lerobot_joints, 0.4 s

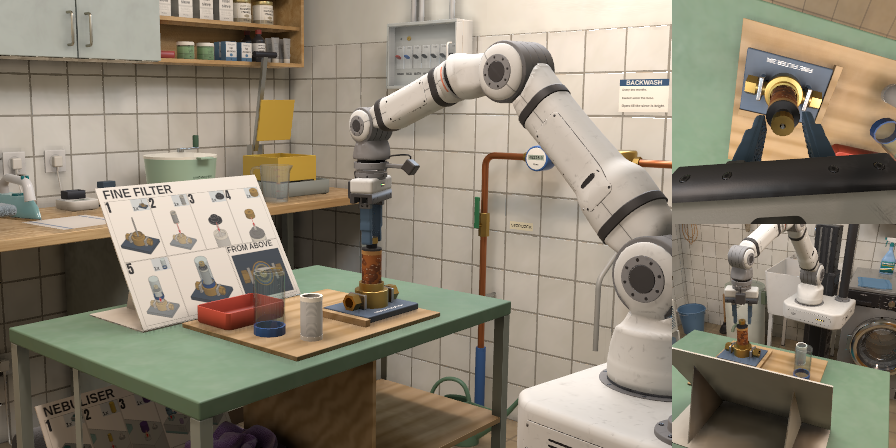R joints 0 39 72 -1 70 153, 699 1 166, 0 -1 -100, -47 88 -1, 40. Torso joints 445. Camera -574 1091 441, 78 -61 -15, -62 -79 0
{"j1.pos": -0.3, "j2.pos": 38.8, "j3.pos": 71.8, "j4.pos": -0.6, "j5.pos": 69.6, "j6.pos": 152.7, "grip.pos": 36, "t1.pos": 444.9}

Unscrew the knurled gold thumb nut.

{"j1.pos": -0.3, "j2.pos": 38.8, "j3.pos": 71.8, "j4.pos": -0.6, "j5.pos": 69.6, "j6.pos": 152.7, "grip.pos": 0, "t1.pos": 444.9}
